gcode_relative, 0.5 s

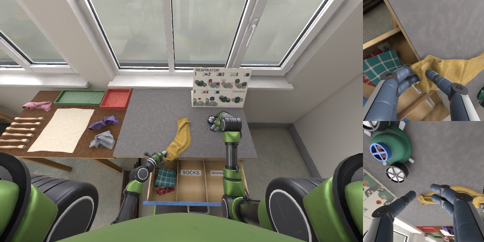R 529 -194 892, 25 27 -93, -92 37 -14, 29, tips 0 -24 145, 12 22 147, -12 23 147. L 349 113 771, 35 -23 -91, 76 -49 42, 7, tips 0 12 144, 12 -12 146, -12 -12 146. Base. Head 0 57. Camera 101 0 1601, 54 0 -84, 0 -100 0

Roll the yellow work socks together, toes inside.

T1 G91 G1 X0.0 Y0.0 Z0.0 A0.0 B0.0 C0.0 S29.7
T2 G91 G1 X0.9 Y0.3 Z1.3 A0.0 B0.0 C0.0 S14.1
T2 M100 (thumb) 0.0 1.7 -0.1
T2 M100 (index) 0.0 2.5 -1.0
T2 M100 (middle) 0.0 1.4 -1.4
